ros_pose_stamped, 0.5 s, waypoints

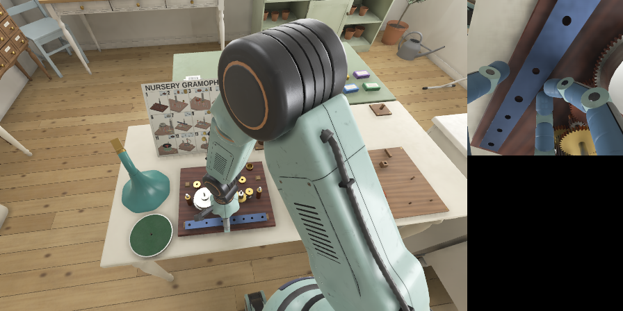R 320 188 36, 1 -1 -100, 100 -3 1, 26, tips 0 -48 147, 7 3 146, -7 3 146. Base. Head -8 54. Camera 43 200 759, 58 -8 -81, -14 -99 0
pose: {position: {x: 0.3196, y: 0.1875, z: 0.0356}, orientation: {x: 0.717, y: 0.697, z: -0.001, w: 0.005}}
gripper: {position: 0.0264}
thumb: {thumb_x: 0.0000, thumb_y: -0.0481, thumb_z: 0.1471}
index: {index_x: 0.0072, index_y: 0.0032, index_z: 0.1460}
middle: {middle_x: -0.0069, middle_y: 0.0033, middle_z: 0.1462}
base: {forward: 0.0000, left: 0.0000, turn_left: 0.000}
head: {pan: -0.142, tilt: 0.943}

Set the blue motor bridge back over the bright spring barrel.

pose: {position: {x: 0.3164, y: 0.1879, z: 0.0267}, orientation: {x: 0.717, y: 0.697, z: 0.000, w: 0.006}}
gripper: {position: 0.0247}
thumb: {thumb_x: 0.0000, thumb_y: -0.0483, thumb_z: 0.1471}
index: {index_x: 0.0056, index_y: 0.0028, index_z: 0.1453}
middle: {middle_x: -0.0052, middle_y: 0.0031, middle_z: 0.1453}
head: {pan: -0.144, tilt: 0.943}
